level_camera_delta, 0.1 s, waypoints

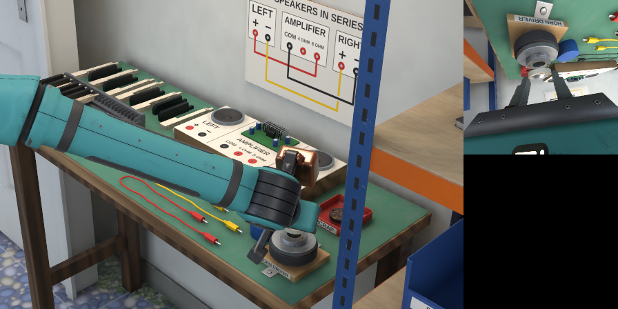R 128 783 1122, 27 66 70, -93 0 37, 44. Camera 875, 1 50 87, 100 -2 0

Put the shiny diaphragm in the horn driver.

R499502501500500500496
